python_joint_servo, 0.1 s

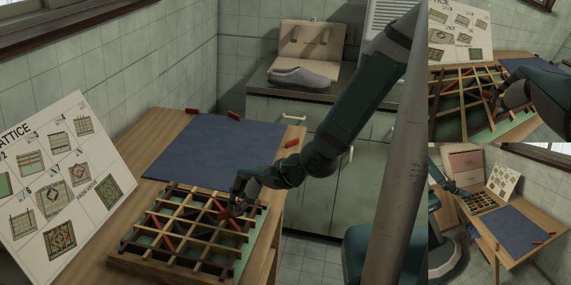R joints -67 13 144 -27 41, 202 431 89, -24 44 -86, 81 58 7, 0, tips 16 36 124, 16 54 126, 6 42 63. Torso joints 545. Base. Camera -599 337 662, 88 15 -45, 18 -98 1
arm.servo_j([-1.176, 0.228, 2.516, -0.465, 0.717])
arm.gripper.move(0.000)
arm.move_thumb(0.016, 0.036, 0.124)
arm.move_index(0.016, 0.054, 0.126)
arm.move_middle(0.006, 0.042, 0.063)
torso.move(0.545)
base.move(0.000, 0.000, 0.000)

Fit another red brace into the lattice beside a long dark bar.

arm.servo_j([-1.176, 0.229, 2.515, -0.465, 0.718])
arm.move_thumb(0.018, 0.046, 0.121)
arm.move_index(0.018, 0.044, 0.122)
arm.move_middle(0.006, 0.041, 0.062)
base.move(-0.030, 0.000, 0.004)
